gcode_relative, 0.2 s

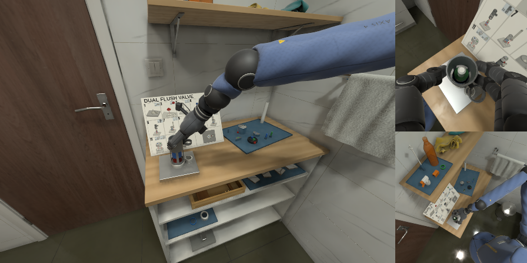R 549 229 148, 11 61 -78, 99 -17 1, 49, tips 0 -36 176, 15 35 177, -15 36 178. Base. Head 16 31. Camera 140 21 462, 83 24 -51, 27 -96 0

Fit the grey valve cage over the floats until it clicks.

G91 G1 X0.7 Y0.0 Z6.3 A0.0 B0.0 C0.0 S48.1
M100 (thumb) 0.0 -17.3 4.1
M100 (index) 0.0 14.1 3.1
M100 (middle) 0.0 14.0 3.1
